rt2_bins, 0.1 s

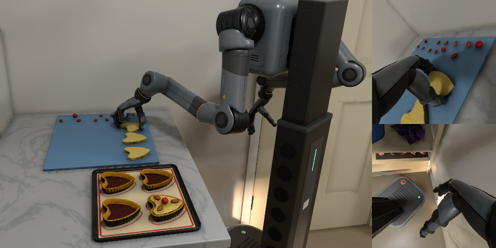R 152 -183 782, -54 4 -84, 83 20 -52, 96, tips 17 -13 122, 29 106 123, 6 107 125, -18 107 121. L 454 322 848, 0 0 -100, -90 -44 0, 75, tips 17 -1 124, 28 -93 124, 6 -92 124, -13 -41 62. Base. Camera -616 1225 1432, 60 -70 -38, -75 -67 4

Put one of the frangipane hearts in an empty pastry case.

0 128 128 128 128 128 128 0 128 128 128 128 128 128 128 128 128 128 128 128 128 128 128 128 128 128 97 128 128 128 128 128 128 128 128 128 128 128 128 128 128 128
